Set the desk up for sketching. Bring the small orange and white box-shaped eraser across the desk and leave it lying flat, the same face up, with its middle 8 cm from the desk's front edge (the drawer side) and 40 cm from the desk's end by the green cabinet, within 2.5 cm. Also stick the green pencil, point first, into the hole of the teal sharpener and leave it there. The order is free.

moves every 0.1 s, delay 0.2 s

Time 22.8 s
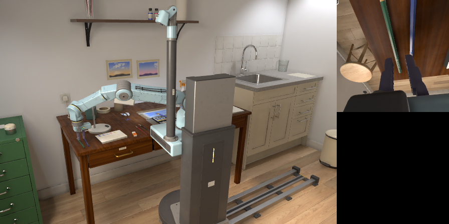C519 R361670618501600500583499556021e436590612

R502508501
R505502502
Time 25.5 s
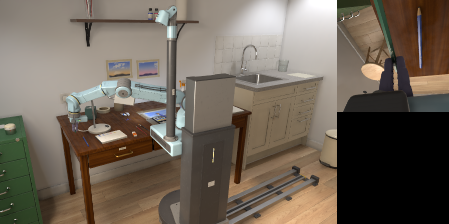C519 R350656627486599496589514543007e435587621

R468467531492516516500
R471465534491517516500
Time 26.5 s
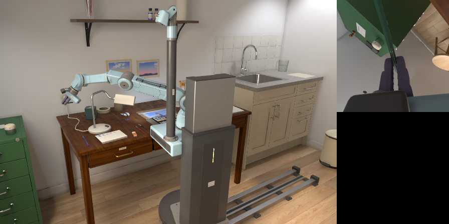C519 R324618667430571487571565471007e438579652

R506475546482510512500
R510479547481509512500
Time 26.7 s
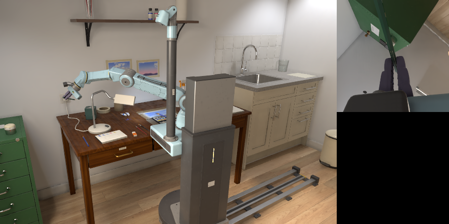C519 R323614674425564485564566460007e439577655

R513482548480508512500
R515486547480507511500
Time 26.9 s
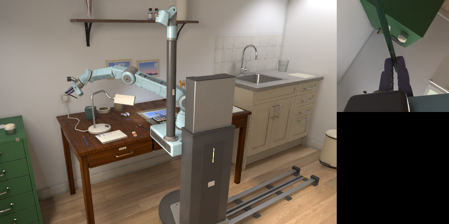C519 R325607687416552483552564443007e443573666

R518489548479506510500
R521493548478505510500
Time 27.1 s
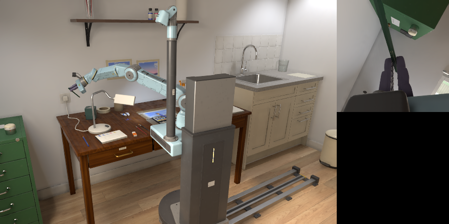C519 R328603697411542481543559431007e447571674

R523497548477505510500
R526502545477504509500
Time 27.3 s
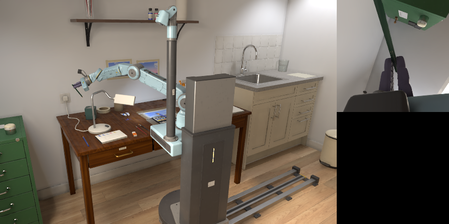C519 R332601707408532479535550421007e451572682

R528506541478504509500
R529511536478503507500
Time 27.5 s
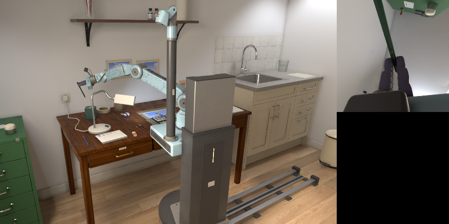C519 R338601718405521478529538412007e456573690

R530516530478503506500e517506524
R525518519481502504500
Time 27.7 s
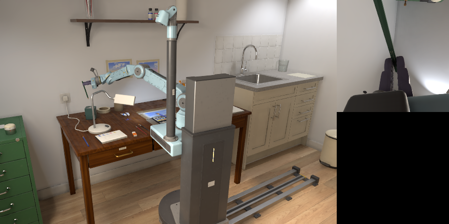C519 R344603726403511478524524406007e460575697

R519516509486502503500
R511511504492501501500
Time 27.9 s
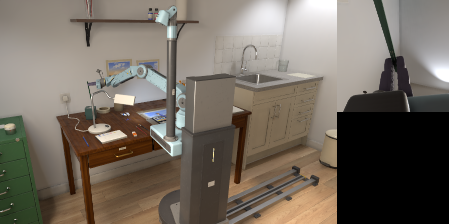C519 R350607732402504478522510403007e463575701

hold
hold
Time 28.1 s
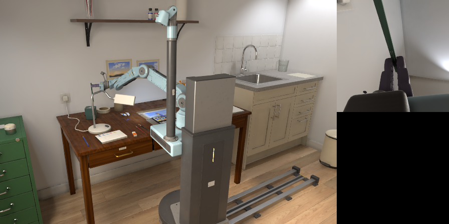C519 R354610734402500479521501402007e465576703

hold
R490503503500500501500
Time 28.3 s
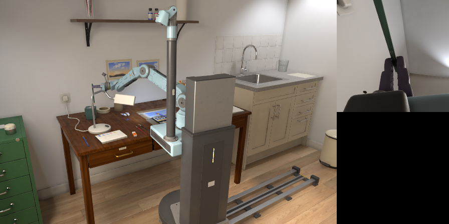C519 R354610734402500479521500402007e465576703

R480506506
R478510506
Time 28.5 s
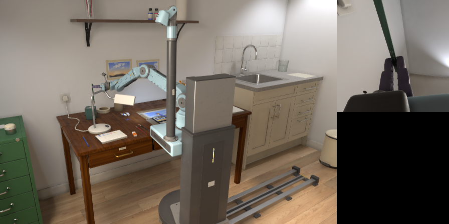C519 R354610734402500479521500402007e464578703

R484510505501501501500
R491511503
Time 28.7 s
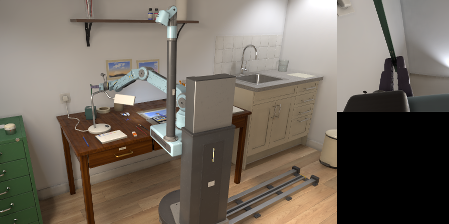C519 R350611735402500479521500402007e462582702

R497513502
R500511500
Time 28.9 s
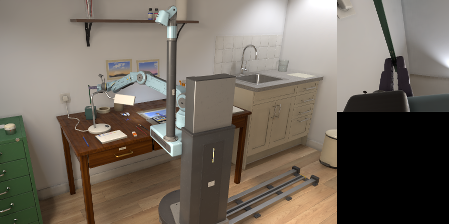C519 R346614736402499479521501402007e458590702

R500510500
R500511500
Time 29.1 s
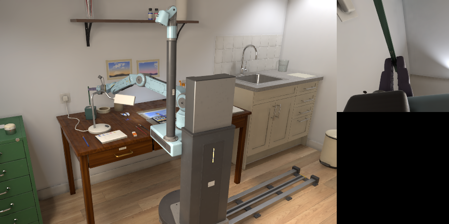C519 R346617737402499479521501402007e458592702

R500511500
R500511500
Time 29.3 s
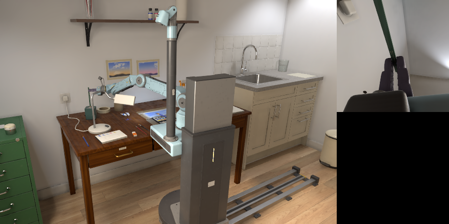C519 R345619737402499479521501402007e458594702

R500511500
R500512500
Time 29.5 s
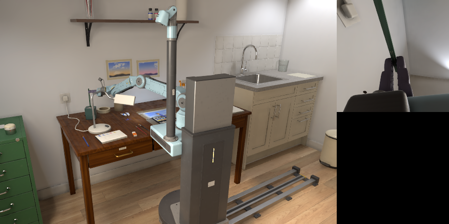C519 R345621737402499479521501402007e458595702

R500511500
hold
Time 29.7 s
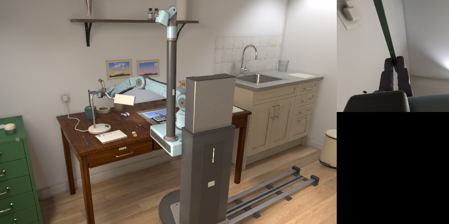C519 R345623737402499479521501402007e458596702

hold
R500501500500500500517
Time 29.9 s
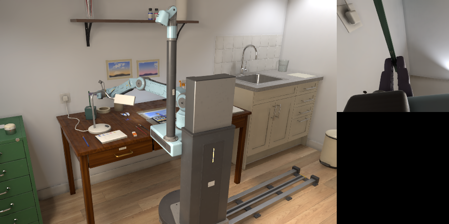C519 R345626737402499479521501402007e458598703

hold
hold
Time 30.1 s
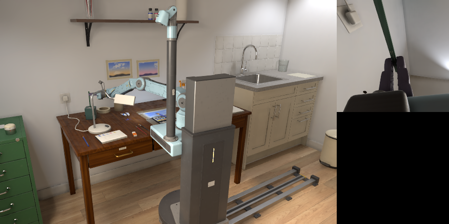C519 R345626737402499479521501402007e458598703

hold
R501500500500500500505
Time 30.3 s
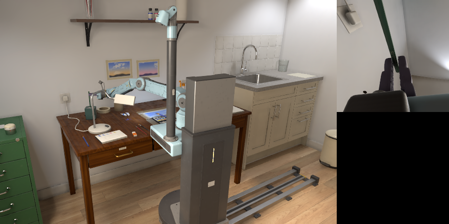C519 R345626737402499479521501402020e458599703

R505498503
R512495507500500500507
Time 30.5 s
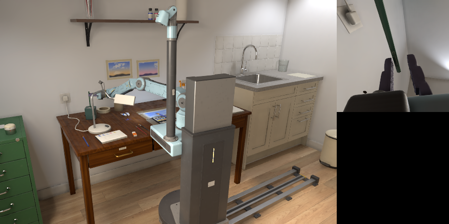C519 R345626737402499479521501402026e458598703

R521492509
R528488508500500500509
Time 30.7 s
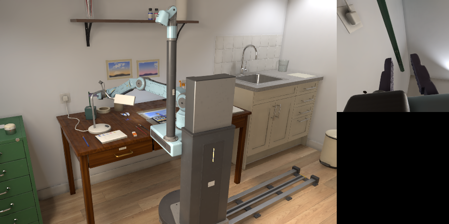C519 R347626737402499479521501402031e459596704

R534484508
R537483508500499500507
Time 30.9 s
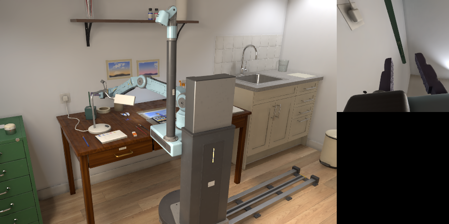C519 R352624739402499480520501402038e463589707

R535485507
R528488506
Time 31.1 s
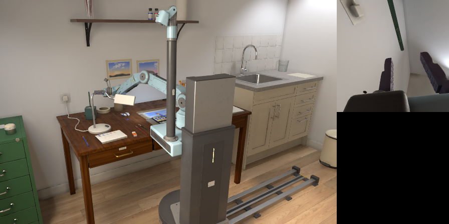C519 R358621741402499480520501402044e466585708

R515493503
hold
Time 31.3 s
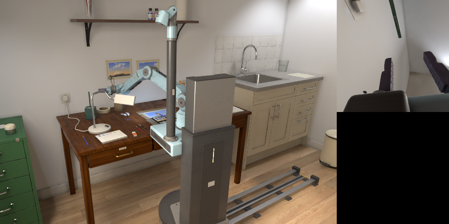C519 R366618742402499479521501402050e471578710

R500500500
hold
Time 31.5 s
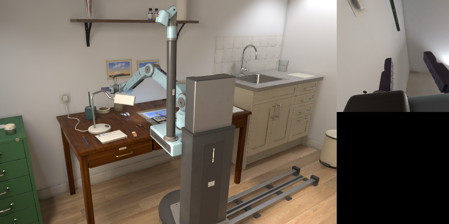C519 R370616743402499479521501402050e474575710

hold
hold
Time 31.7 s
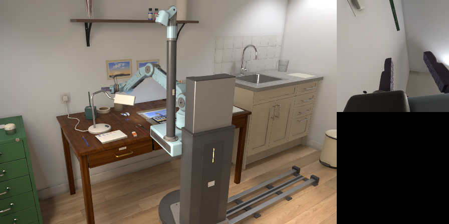C519 R370616743402499479521501402050e474575711

hold
hold
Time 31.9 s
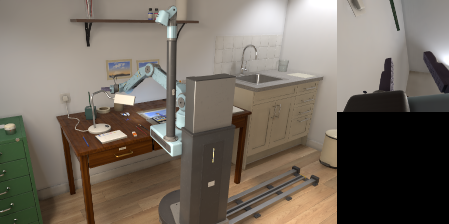C519 R370616743402499479521501402050e474575711

hold
hold
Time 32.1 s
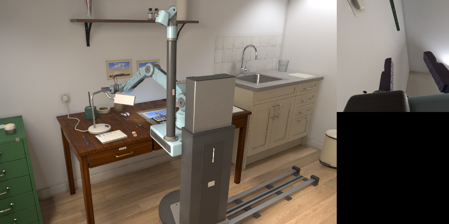C519 R370616743402499479521501402050e474575711

hold
hold
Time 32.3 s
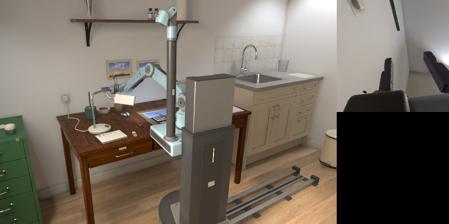C519 R370616743402499479521501402050e474575711

done
